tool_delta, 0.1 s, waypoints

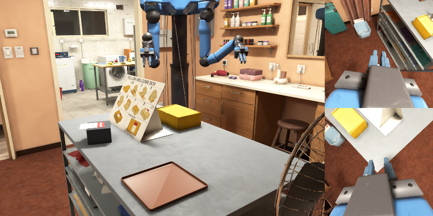R -111 182 1806, -2 82 -57, -100 0 3, 30. L 573 178 1867, -3 64 -76, -100 0 4, 12. Base. Camera 1316, -1 26 96, 100 3 0

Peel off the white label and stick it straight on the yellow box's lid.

R500501501501501499500 L501501501500499499500 B484456550
